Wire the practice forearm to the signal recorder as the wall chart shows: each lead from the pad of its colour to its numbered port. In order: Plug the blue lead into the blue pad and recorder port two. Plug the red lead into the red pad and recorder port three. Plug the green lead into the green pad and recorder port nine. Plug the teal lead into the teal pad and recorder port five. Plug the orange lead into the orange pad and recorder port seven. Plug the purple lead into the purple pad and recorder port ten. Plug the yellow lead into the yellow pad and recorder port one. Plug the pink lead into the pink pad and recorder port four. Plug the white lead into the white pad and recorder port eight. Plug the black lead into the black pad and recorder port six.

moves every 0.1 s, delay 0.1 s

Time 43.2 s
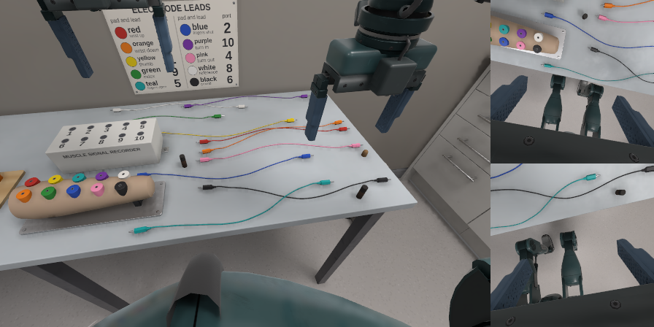C546 R539554320501600500599499515110e609512294 L456536336500600501599499515110e406495281 E491546

hold
E508497
E524489
E538483
E537484
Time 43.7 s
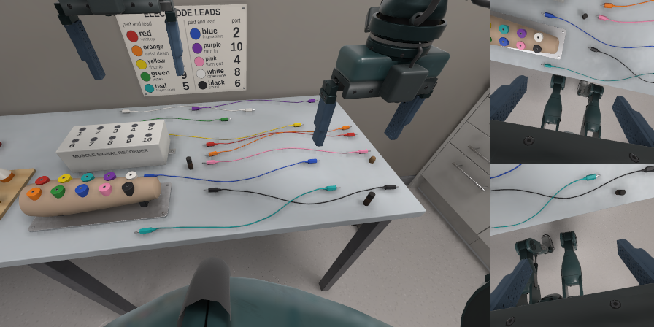C545 R544555317501600500600499510110e612513287 L462536338500600501600499510110e409495286 E494545

hold
hold
hold
hold
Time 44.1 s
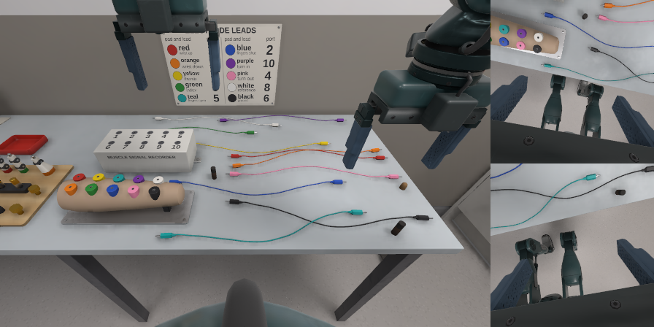C542 R553556311501600500600499499110e618513274 L473537341501600500600499499110e415496295 E500542

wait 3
L501500500
L504501499499500498500
L509504497498499495500
L515506494496498492500
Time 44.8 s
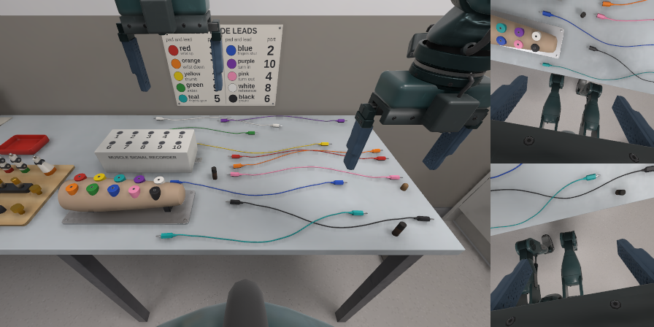C542 R553556311501600500600499499110e618513274 L475537340503600500600497499110e415496295 E500542

L522507491494498488500
L528507489492497485500
L533506486490496482500
L538503483487494479500
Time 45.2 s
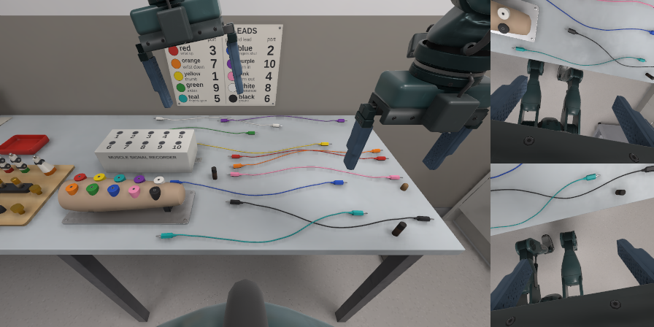C542 R553556311501600500600499499110e618513274 L485540336522597490598479504110e414501297 E500542

L542497480484492477500
L542490479481490475500
L542482479477489473500
L539473481472487472500
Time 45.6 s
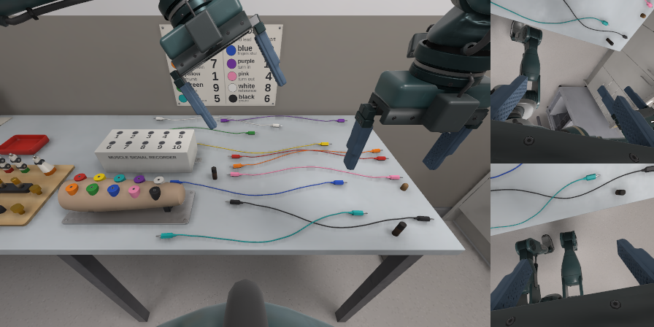C542 R553556311501600500600499499110e618513274 L503538327556578472582450526110e412510301 E500542

L533464484467486471500
L525456491462485471500e490538506
L516449501457484472500e490541504
L504446512452485473500e489543501
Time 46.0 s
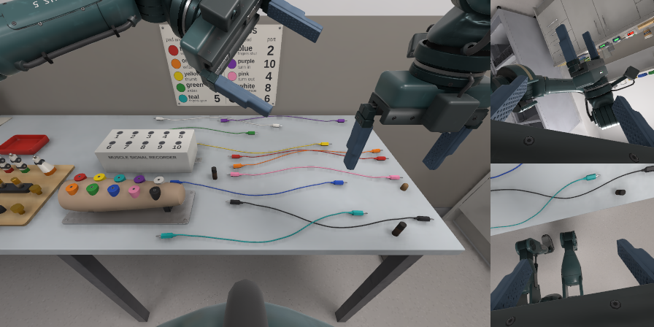C542 R553556311501600500600499499110e618513274 L516521322587527459549447569110e408524304 E500542

L492447524448486474500e490544499
L479453537444488475500
L468463550439490474500
L461478562437491475500
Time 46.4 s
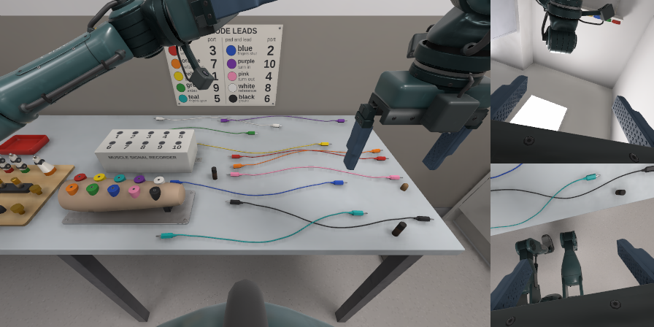C542 R553556311501600500600499499110e618513274 L511499334592466482522507597110e403542304 E500542

L462497569438493478500
L471516570440494483500
L485534567443495488500
L499548561447495493500
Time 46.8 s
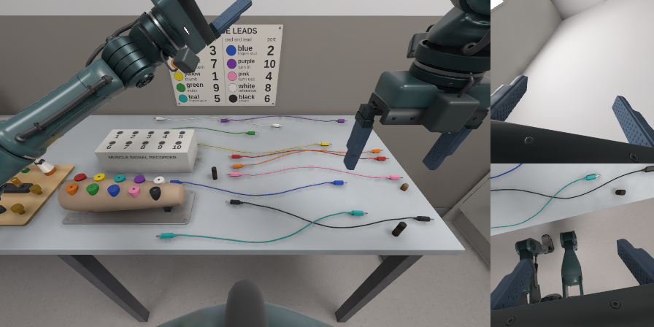C542 R553556311501600500600499499110e618513274 L497501363578449535525578558110e400557300 E500542

L513559550451495500500e513501508
L523568539454496507500e516494511
L529573525457498513500e520489514
L530577513460498518500e522484515
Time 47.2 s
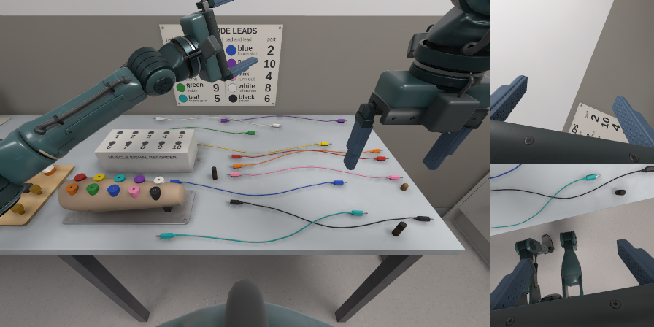C542 R553556311501600500600499499110e618514274 L504527384576489564520598493110e405558303 E500542

L525576501463498522500e521478514
L515573492466498524500e521475513
L503568486468498526500e522473512
L490562483470496528500e520470509
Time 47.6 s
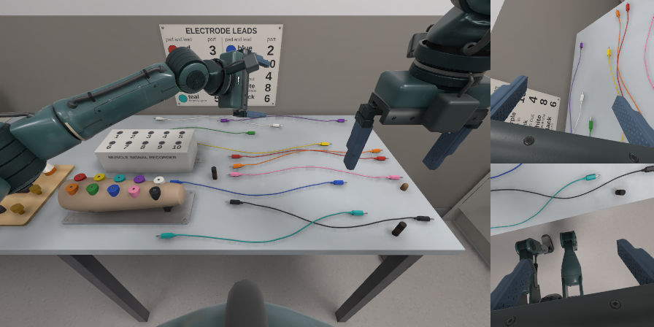C542 R553556311501600500600499499110e618513274 L513560383567548556491581442110e415549309 E500542

Re500499500 L477553481473493529500e519469507
L465542482476491528500e519469506
L458529485479489527500e517471503
L454517488482488525500e515473501
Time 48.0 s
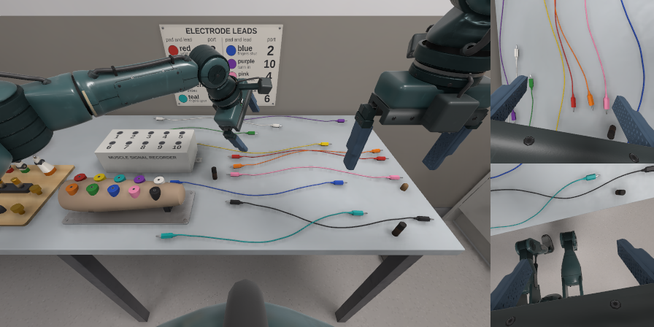C542 R553556311501600500600499499110e618513274 L501582376533588534472544414110e423536312 E500542

L454508489486487523500e512475499
L455500490488487521500e512475498
L458494491490487519500e511479498
L462489492492488516500e509480497
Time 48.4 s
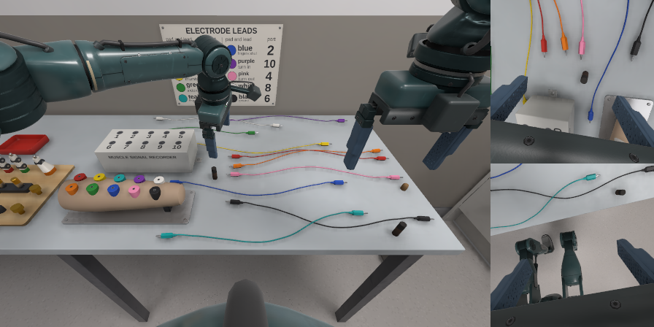C542 R553556311501600500600499499110e618513274 L482585371496598517481516403110e428525311 E500542

L466488492493489514500e509482497
L471486493494490513500e508486497
L477486493495491511500e508489498
L481488494497492508500e505490498
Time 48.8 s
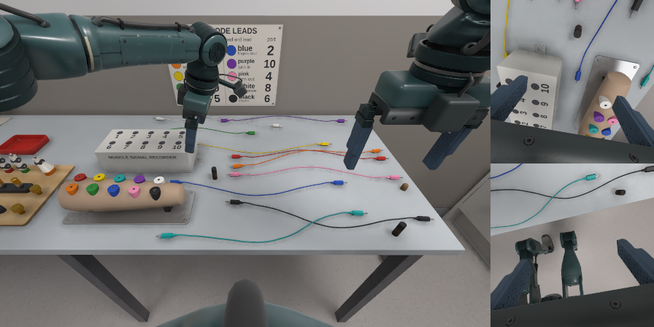C542 R553556311501600500600499499110e618514274 L468579368474596505495504400110e432517310 E500542

L486490496498494506500e504492498
L491493497498496504500e503495498
L495497498
L498499500
